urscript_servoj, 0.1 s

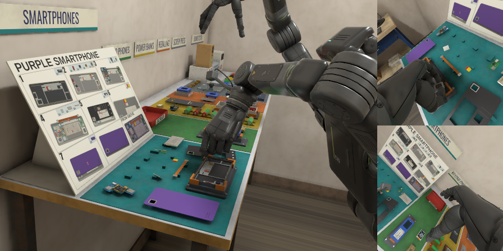R joints 160 23 -85 66 -82 105 -136, 529 -131 341, 0 0 -100, 100 0 0, 96, tips 15 -12 123, 21 106 124, 4 106 125, -13 107 122, -28 104 102. L joints 149 25 -112 106 97 -91 138, 540 108 42, 11 -22 -97, -48 -86 14, 5, tips 18 -32 107, 18 -60 108, 6 -45 65, -10 -42 58, -22 -41 52. Torso joints 95. Base. Camera 601 900 386, 0 -95 -32, -100 -3 9
servoj([2.7880, 0.4057, -1.4896, 1.1457, -1.4299, 1.8289, -2.3734]) # right
rq_move(0) # right
set_thumb([0.015, -0.012, 0.123]) # right
set_index([0.021, 0.106, 0.124]) # right
set_middle([0.004, 0.106, 0.125]) # right
set_ring([-0.013, 0.107, 0.122]) # right
set_little([-0.028, 0.104, 0.102]) # right
servoj([2.6061, 0.4285, -1.9622, 1.8459, 1.6875, -1.5935, 2.4116]) # left
rq_move(242) # left
set_thumb([0.018, -0.032, 0.107]) # left
set_index([0.018, -0.060, 0.108]) # left
set_middle([0.006, -0.045, 0.065]) # left
set_ring([-0.010, -0.042, 0.058]) # left
set_little([-0.022, -0.041, 0.052]) # left
set_torso([0.095])
set_base([0.000, 0.000, 0.0000])

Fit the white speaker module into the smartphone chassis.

servoj([2.7872, 0.4059, -1.4899, 1.1462, -1.4301, 1.8281, -2.3732]) # right
servoj([2.6236, 0.4116, -1.9566, 1.8954, 1.7916, -1.6642, 2.6673]) # left
rq_move(255) # left
set_thumb([0.019, -0.035, 0.105]) # left
set_index([0.019, -0.056, 0.107]) # left
set_little([-0.021, -0.040, 0.052]) # left
set_base([0.000, 0.000, 0.0001])
